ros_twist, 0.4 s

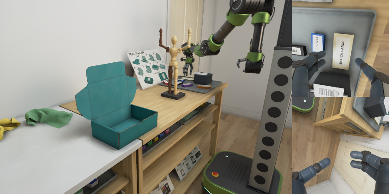R 213 -469 99, 59 14 -79, 73 32 60, 42, tips 0 -30 129, 12 29 131, -12 29 130. L 576 -215 63, 0 11 -99, -3 -99 -11, 73, tips 0 46 146, 12 -44 147, -12 -44 147. Base. Camera -180 1364 436, 58 -75 -32, -79 -61 -1

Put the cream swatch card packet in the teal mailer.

right_twist: {linear: {x: 0.000, y: 0.000, z: 0.000}, angular: {x: 0.00, y: 0.00, z: 0.00}}
right_gripper: {position: 0.042}
right_thumb: {thumb_x: 0.000, thumb_y: 0.000, thumb_z: 0.000}
right_index: {index_x: 0.000, index_y: 0.000, index_z: 0.000}
right_middle: {middle_x: 0.000, middle_y: 0.000, middle_z: 0.000}
left_twist: {linear: {x: -0.001, y: -0.002, z: -0.071}, angular: {x: -0.07, y: 0.01, z: 0.01}}
left_gripper: {position: 0.073}
left_thumb: {thumb_x: 0.000, thumb_y: 0.000, thumb_z: 0.000}
left_index: {index_x: 0.000, index_y: 0.000, index_z: 0.000}
left_middle: {middle_x: 0.000, middle_y: 0.000, middle_z: 0.000}
cmd_vel: {linear: {x: 0.000, y: 0.000}, angular: {z: 0.000}}
